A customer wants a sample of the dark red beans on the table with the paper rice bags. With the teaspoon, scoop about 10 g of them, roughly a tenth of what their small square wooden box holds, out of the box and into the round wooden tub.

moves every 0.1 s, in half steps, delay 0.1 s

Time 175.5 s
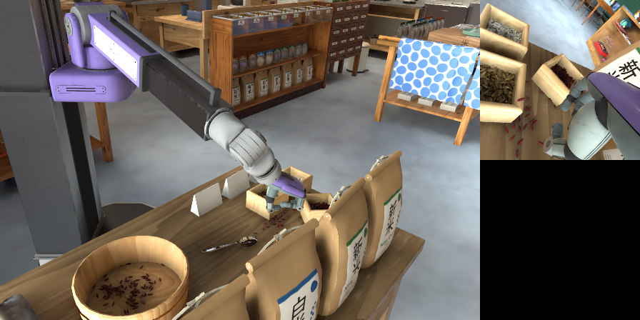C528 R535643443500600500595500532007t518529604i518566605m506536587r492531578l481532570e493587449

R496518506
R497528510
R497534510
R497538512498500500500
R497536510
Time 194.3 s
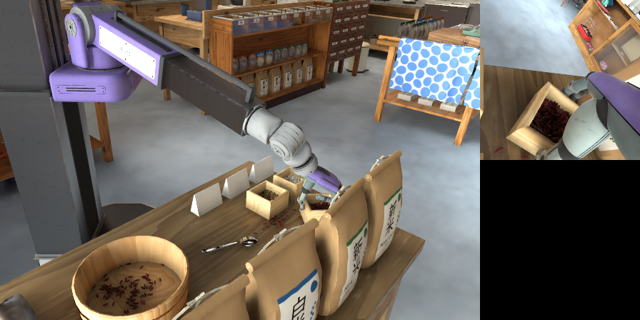C528 R561646457500600501600500510083t515501622i523601620m506596623r492531575l483531567e514590465

Rm500490500r500499496l501499496
Rr500499496l500499496
Rr500499496l500499496
R500498502500494500500r500499496
R504498506498488500500r500499496l501500498
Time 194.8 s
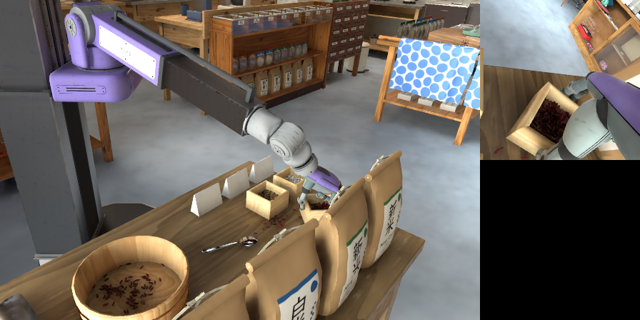C528 R561646457500600501600500510083t515501622i524601620m506596623r492529569l483530559e514590465

R509498512498478500500r500500496
R513498517500470500500
R515498519500464500500r500500497l500501499
R513498519500460500500
R507498522500460500500
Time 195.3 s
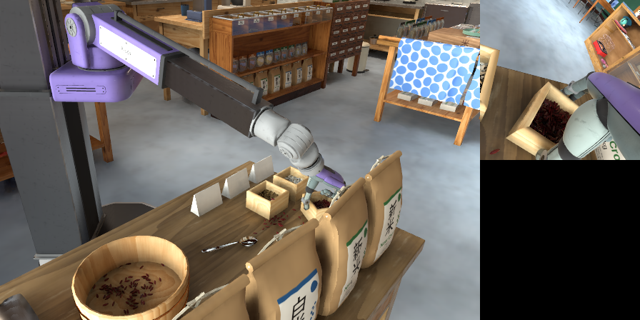C528 R564646460500600500595500532083t515500622i524601620m506596623r492528565l483531557e518590463

R497498524500460500500
R492498529500460500500
R486498531500460500500
R484498531502462500500
R482498529502462500500
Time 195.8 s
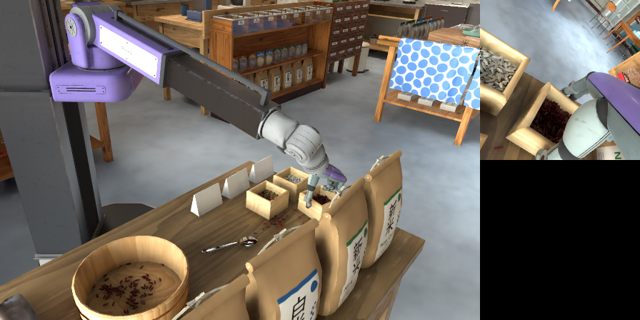C528 R562646466500600499579500562083t515500622i524601620m506596623r492528565l483531556e523590461

R477498519500470500500
R470498506500478500500
R466498492
R465498484
R467498478
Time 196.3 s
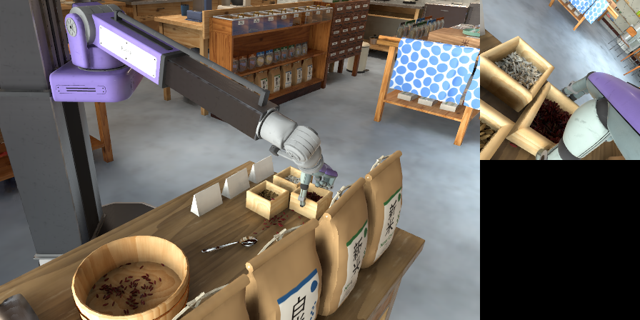C528 R556646468500600500565500576083t515501622i524601620m506596623r492528565l483531556e522590460

R469498474
R470498472
R472498471
R472498469
R472498471
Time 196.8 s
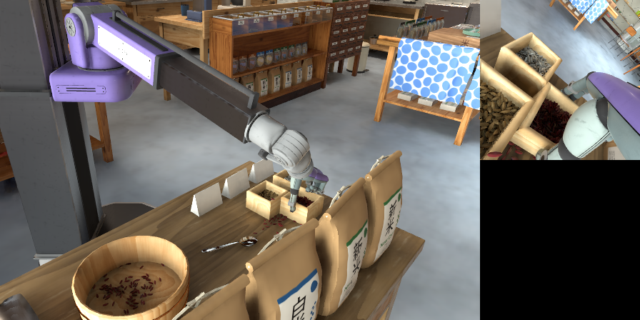C528 R549646462500600500566500575083t515501622i524601620m506596623r492528565l483531556e515590455

R472498469
R472498471t502519500r499501498
R474498471
R477498473
R478498471
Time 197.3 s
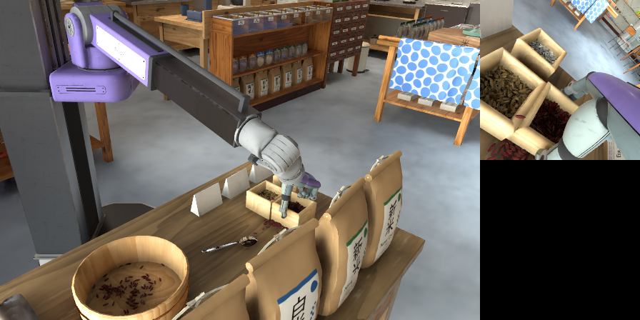C528 R543646454500600500566500575083t516500622i524601620m506596623r492529564l483531556e510590449

R482498473
R484498473
R487498477
R489498483
R493498488
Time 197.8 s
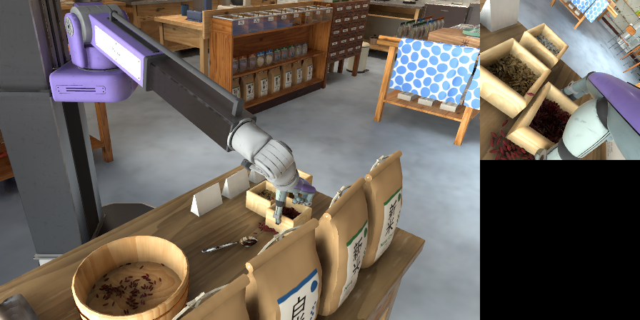C528 R539646448500600500566500575083t516500622i524601620m506596623r492529564l483531556e507590443

hold
hold
Rt500520500
hold
hold
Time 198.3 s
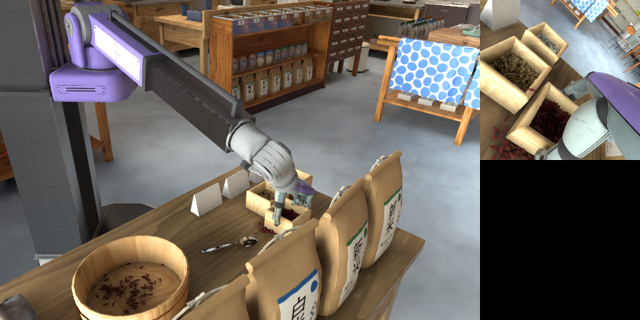C528 R539646447500600500566500575083t516500622i524601620m506595623r492529564l483531556e506590441

hold
hold
R500498502
hold
Rt499520499
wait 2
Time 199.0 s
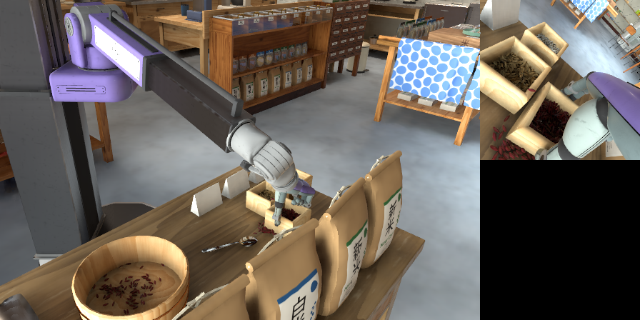C528 R539646447500600500566500575083t516500622i524601620m506595623r492529564l483531556e506590441

hold
hold
R500498502500502500500
R500498502500508500500
R500498504500516500500
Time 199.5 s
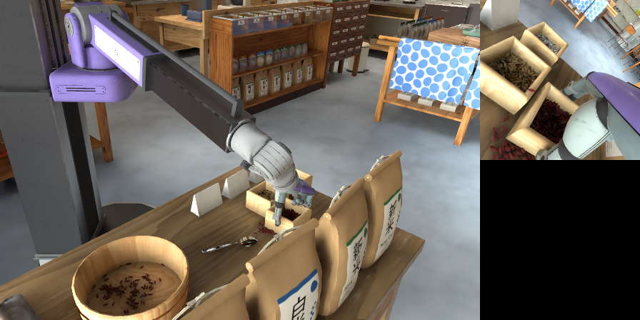C528 R539646447500600500566500575083t515500622i524601620m506596623r492529564l483531556e506590441

R500498504500520500500
R500498504500524500500
R502498504500524500500t502520500
R500498504500520500500
R500500502500514500500
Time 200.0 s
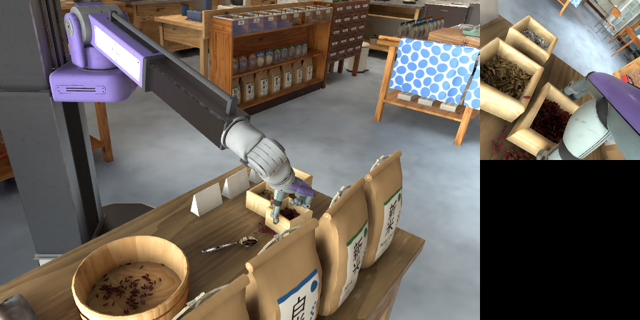C528 R539646448500600500577500563083t514500622i524601620m506596623r492529564l483531556e503590445

hold
hold
hold
R500498502t503520500
Rt502512500i499496501m500494500r500500499
